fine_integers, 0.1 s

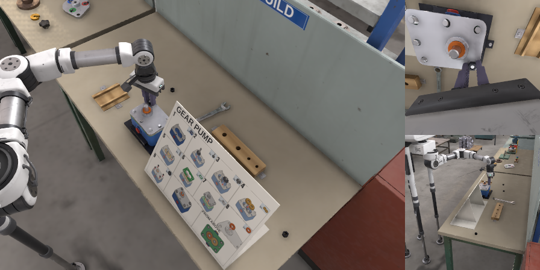R 733 191 99, 0 -1 -100, -35 94 0, 17. Base. Camera 372 -506 998, 38 42 -82, 77 -63 3
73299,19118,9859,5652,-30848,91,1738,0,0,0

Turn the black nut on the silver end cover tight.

73299,19119,9859,5382,-30896,90,3239,7,-4,-1
